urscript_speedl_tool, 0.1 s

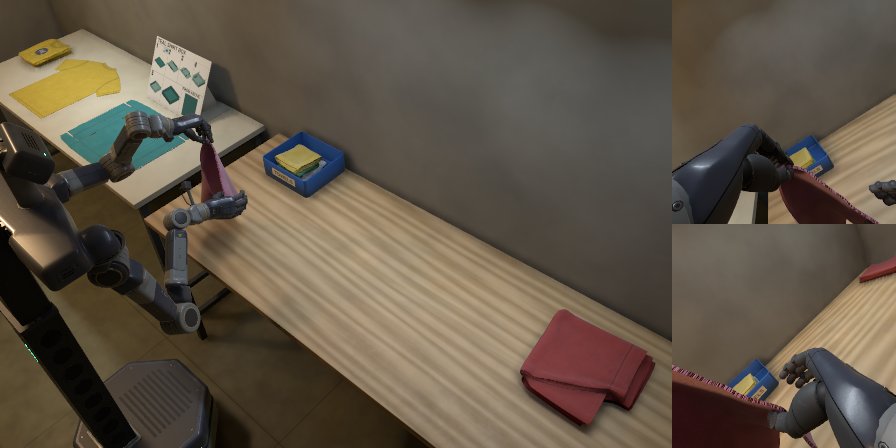R -424 1268 1480, 13 35 93, 99 0 -13, 47, tips 15 16 124, 21 78 125, 4 78 126, -13 78 121, -28 80 109. L -483 1097 1550, 39 90 19, -65 41 -63, 0, tips 15 -42 125, 20 -54 127, 3 -53 127, -12 -47 122, -28 -49 109. Base. Camera 2305, -4 69 72, 100 6 0

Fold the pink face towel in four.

speedl(in_tool([0.000, 0.000, 0.000, 0.00, 0.00, 0.00]), a=5) # right
rq_move(131) # right
set_thumb([0.000, 0.000, 0.000]) # right
set_index([0.000, 0.000, 0.000]) # right
set_middle([0.000, 0.000, 0.000]) # right
set_ring([0.000, 0.000, 0.000]) # right
set_little([0.000, 0.000, 0.000]) # right
speedl(in_tool([0.000, 0.000, 0.000, 0.00, 0.00, 0.00]), a=5) # left
rq_move(255) # left
set_thumb([0.000, 0.000, 0.000]) # left
set_index([0.000, 0.000, 0.000]) # left
set_middle([0.000, 0.000, 0.000]) # left
set_ring([0.000, 0.000, 0.000]) # left
set_little([0.000, 0.000, 0.000]) # left
set_base([0.000, 0.000, 0.00])
